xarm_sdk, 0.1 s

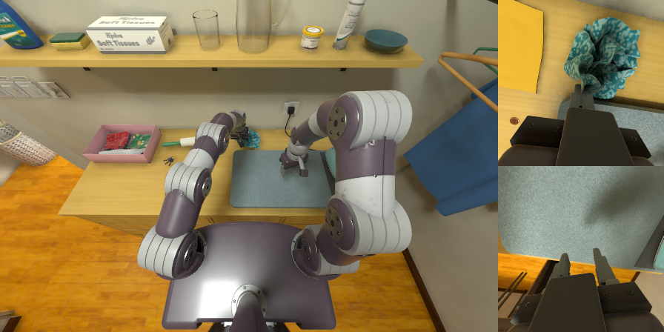R 384 -172 1057, 0 0 -100, 34 -94 0, 46. L 645 51 946, 21 0 -98, -1 -100 0, 3. Base. Head 0 57. Camera 13 -1 1678, 54 0 -84, 0 -100 0
right.set_servo_cartesian([384.0, -172.4, 1057.4, -179.9, -0.2, 20.0])
right.set_gripper_position(419)
left.set_servo_cartesian([645.1, 50.6, 946.2, 179.9, -12.4, -0.4])
left.set_gripper_position(25)
base.move(0.0, 0.0, 0.0)
head.move(0.1, 57.3)

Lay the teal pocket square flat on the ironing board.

right.set_servo_cartesian([384.1, -172.4, 1057.3, -179.9, -0.3, 20.0])
left.set_servo_cartesian([632.9, 53.3, 967.7, 180.3, -10.6, -3.9])
left.set_gripper_position(24)
base.move(0.0, -0.2, 0.0)
